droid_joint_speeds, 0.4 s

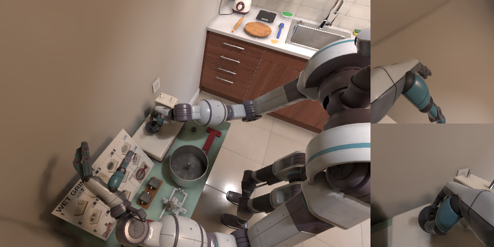R joints 34 13 -36 101 -11 -82 93, 733 -35 139, 37 33 -87, 68 -73 0, 25, tips 22 26 153, 22 89 154, 9 55 79. L joints 23 21 17 103 107 -43 7, 694 319 467, 33 -94 12, -84 -35 -41, 119, tips 21 14 152, 30 -130 154, 6 -130 154. Torso joints 550. Base. Camera 384 512 1030, 16 -56 -81, -94 -34 4

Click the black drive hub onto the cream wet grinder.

[-0.04, -0.01, -0.01, -0.07, -0.03, 0.08, 0.03, 0.91, 0.000, 0.000, 0.000, 0.000, 0.000, 0.000, 0.000, 0.000, 0.000, 0.00, 0.00, 0.00, 0.00, 0.00, 0.00, 0.00, 0.00, 0.000, 0.000, 0.000, 0.000, 0.000, 0.000, 0.000, 0.000, 0.000, 0.000, 0.000, 0.000, 0.000]
